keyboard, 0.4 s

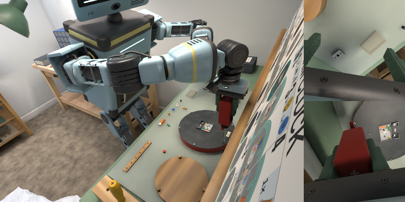R 190 432 500, -2 100 -2, -78 0 63, 42. L 192 523 888, 0 100 -1, -99 0 14, 110. Base. Camera 651, -10 57 82, 98 18 0

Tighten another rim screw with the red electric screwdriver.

R> f1 x10
